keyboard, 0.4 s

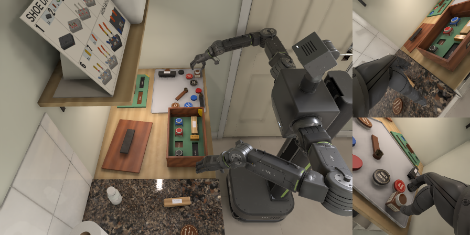R 108 1014 1231, -14 98 16, -99 -13 -5, 50, tips 13 8 104, 20 71 105, 5 70 105, -9 34 55, -18 33 50. L 113 897 448, 0 100 0, 97 0 -26, 81, tips 13 10 103, 18 -89 104, 3 -90 105, -11 -90 102, -24 -88 86. Base. Camera 1088, -2 78 63, 100 3 0

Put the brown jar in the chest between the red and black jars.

R> f34 e1 x1 thumb 0 2 0 index 0 -2 0 middle 0 -2 0
